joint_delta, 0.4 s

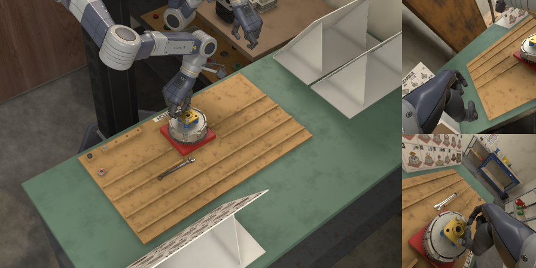R joints -3 81 -112 79 74 -104 165, 423 -50 108, 1 -3 -100, 20 -98 3, 5, tips 18 32 106, 20 59 108, 6 45 63, -10 43 56, -22 41 51. L joints -4 3 25 136 12 -103 -15, 363 259 202, 0 0 -100, -100 -1 0, 24, tips 16 -20 106, 16 -74 108, 6 -44 74, -10 -40 66, -22 -39 59. Torso joints 632. Base. Camera 1306 -699 1303, -49 42 -76, 61 79 3

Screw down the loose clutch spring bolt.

R558555407688318638301504t500498500i499506499m500499509r500498505l500498505 L500500500500500500500501t500500500i500500500m500500500r500500500l500500500 B500500500
